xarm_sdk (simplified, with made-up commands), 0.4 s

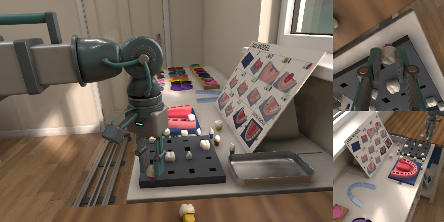R 160 -530 66, 0 0 -100, 48 88 0, 21. Base. Camera -227 -573 338, 93 1 -36, -1 -100 -6
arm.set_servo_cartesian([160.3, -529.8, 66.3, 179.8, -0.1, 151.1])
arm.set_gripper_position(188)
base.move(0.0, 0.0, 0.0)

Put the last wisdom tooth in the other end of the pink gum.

arm.set_servo_cartesian([257.8, -556.4, 106.4, 179.9, -0.2, 139.1])
arm.set_gripper_position(0)
